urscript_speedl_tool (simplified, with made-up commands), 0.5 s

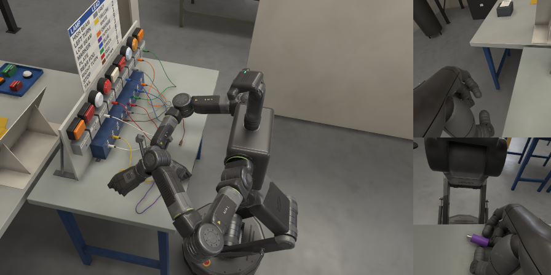R -13 1302 964, 25 89 37, 83 -1 -56, 11, tips 18 29 106, 18 65 108, 7 44 74, -10 40 66, -22 39 60. L -227 1019 690, -17 94 30, 87 0 49, 12, tips 17 -28 106, 18 -66 107, 7 -44 74, -10 -40 66, -22 -39 60. Base. Camera 1299, 6 73 68, 100 -8 0

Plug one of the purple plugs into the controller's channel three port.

right: speedl(in_tool([0.000, 0.000, 0.000, 0.00, 0.00, 0.00]), a=5)
right: rq_move(251)
right: set_thumb([-0.001, 0.007, -0.001])
right: set_index([0.001, -0.014, 0.000])
right: set_middle([0.000, 0.000, 0.000])
right: set_ring([0.000, 0.000, 0.000])
right: set_little([0.000, 0.000, 0.000])
left: speedl(in_tool([0.000, 0.000, 0.000, 0.00, 0.00, 0.00]), a=5)
left: rq_move(222)
left: set_thumb([0.000, 0.000, 0.000])
left: set_index([0.000, 0.000, 0.000])
left: set_middle([0.000, 0.000, 0.000])
left: set_ring([0.000, 0.000, 0.000])
left: set_little([0.000, 0.000, 0.000])
set_base([0.000, 0.000, 0.000])
